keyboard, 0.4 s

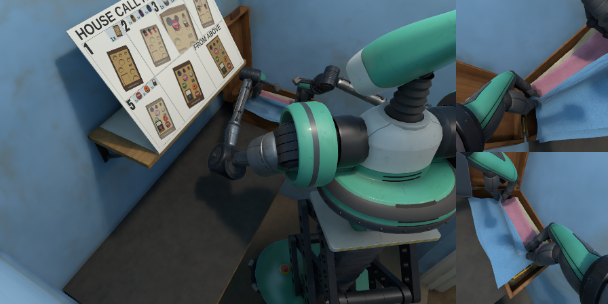R 259 797 921, -16 98 -7, -13 5 99, 0, tips 13 37 126, 24 49 125, 8 53 127, -10 43 56, -22 42 51. L 96 805 1013, -12 98 18, -43 12 -90, 0, tips 14 -38 125, 24 -49 125, 7 -50 125, -10 -43 56, -22 -42 51. Base. Camera 912, -2 76 65, 100 3 0

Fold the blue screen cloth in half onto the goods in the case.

R> d9 f5 w19 k2 e1 l1 L> d10 f4 w21 k7
